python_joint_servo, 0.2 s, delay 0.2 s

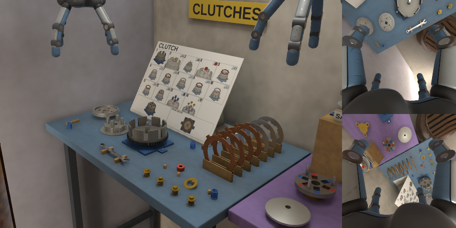R joints 53 80 -87 116 82 -97 -28, 611 -227 1181, 0 0 -100, 0 100 0, 195, tips 0 -108 179, 108 0 179, 0 108 179, -108 0 179. L joints 70 58 -78 119 65 -115 130, 569 368 1133, 0 0 -100, 0 -100 0, 195, tips 0 108 179, 108 0 179, 0 -108 179, -108 0 179. Torso joints 515. Base. Camera -146 -353 1307, 80 48 -36, 52 -86 1
right.servo_j([0.930, 1.398, -1.512, 2.025, 1.438, -1.698, -0.489])
right.gripper.move(0.195)
right.move_thumb(0.000, -0.108, 0.179)
right.move_index(0.108, 0.000, 0.179)
right.move_middle(0.000, 0.108, 0.179)
right.move_ring(-0.108, 0.000, 0.179)
left.servo_j([1.223, 1.004, -1.358, 2.084, 1.137, -2.001, 2.274])
left.gripper.move(0.195)
left.move_thumb(0.000, 0.108, 0.179)
left.move_index(0.108, 0.000, 0.179)
left.move_middle(0.000, -0.108, 0.179)
left.move_ring(-0.108, 0.000, 0.179)
torso.move(0.515)
base.move(0.000, 0.000, 0.000)

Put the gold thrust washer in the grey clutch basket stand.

right.servo_j([0.920, 1.360, -1.600, 2.131, 1.322, -1.669, -0.419])
right.gripper.move(0.164)
right.move_thumb(0.000, -0.093, 0.179)
right.move_index(0.088, 0.000, 0.179)
right.move_middle(0.000, 0.088, 0.179)
right.move_ring(-0.088, 0.000, 0.179)
left.servo_j([1.335, 1.133, -1.596, 2.054, 1.167, -1.747, 2.258])
left.gripper.move(0.164)
left.move_thumb(0.000, 0.093, 0.179)
left.move_index(0.088, 0.000, 0.179)
left.move_middle(0.000, -0.088, 0.179)
left.move_ring(-0.088, 0.000, 0.179)
